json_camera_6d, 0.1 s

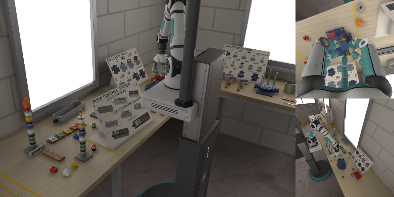R 90 -173 2012, -4 90 43, -98 -11 14, 41, tips 0 -29 147, 27 -9 146, 17 23 147, -16 23 146, -27 -9 147. Base. Camera 1744, 4 -90 -43
{"arm": {"position": [0.090, -0.173, 2.012], "rotation": [-0.178, 0.415, -0.892, -0.983, -0.112, 0.144], "gripper": 0.041, "thumb": [0.000, -0.029, 0.147], "index": [0.027, -0.009, 0.146], "middle": [0.017, 0.023, 0.147], "ring": [-0.016, 0.023, 0.146], "little": [-0.027, -0.009, 0.147]}, "base": [0.000, 0.000, 0.000]}

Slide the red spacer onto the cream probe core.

{"arm": {"position": [0.116, -0.176, 2.061], "rotation": [-0.220, 0.417, -0.882, -0.975, -0.127, 0.184], "gripper": 0.041, "thumb": [0.000, -0.029, 0.147], "index": [0.027, -0.009, 0.146], "middle": [0.017, 0.023, 0.147], "ring": [-0.016, 0.023, 0.146], "little": [-0.027, -0.009, 0.147]}, "base": [0.000, 0.000, 0.000]}
